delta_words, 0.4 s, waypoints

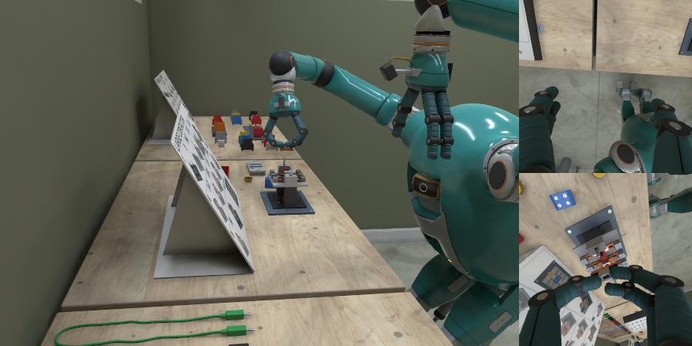R 82 294 1093, 7 93 -35, 97 -16 -21, 6, tips 0 -13 129, 12 14 131, -12 6 129. L 284 169 715, 0 100 0, -15 0 99, 126, tips 0 75 145, 12 -74 147, -12 -74 147. Base. Camera 443, 1 32 95, 100 -3 0

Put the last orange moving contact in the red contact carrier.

R left 1 down 32 near 12 cw 2 close 6t500503498i500496499m500500500 L right 0 tipaway 0 B500500500
